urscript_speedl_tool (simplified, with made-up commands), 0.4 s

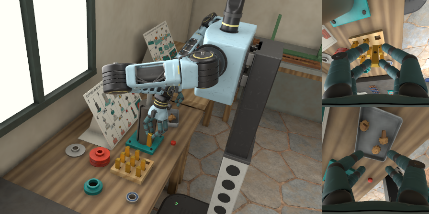R 149 824 1364, 0 100 0, 97 0 24, 44, tips 19 -30 131, 19 30 131, -19 30 131, -19 -30 131. L 52 784 1026, -12 98 -15, 80 1 -60, 23, tips 19 19 131, 19 -20 131, -19 -15 130, -19 14 130. Base. Camera 954, 6 53 85, 99 -11 0

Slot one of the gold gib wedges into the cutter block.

right: speedl(in_tool([0.000, 0.000, 0.000, 0.00, 0.00, 0.00]), a=5)
right: rq_move(154)
right: set_thumb([0.000, 0.000, 0.000])
right: set_index([0.000, 0.000, 0.000])
right: set_middle([0.000, 0.000, 0.000])
right: set_ring([0.000, 0.000, 0.000])
left: speedl(in_tool([0.059, -0.057, -0.201, 0.24, 0.01, 1.30]), a=5)
left: rq_move(203)
left: set_thumb([0.000, 0.000, 0.000])
left: set_index([0.000, 0.000, 0.000])
left: set_middle([0.000, 0.000, 0.000])
left: set_ring([0.000, 0.000, 0.000])
set_base([0.000, 0.000, 0.000])
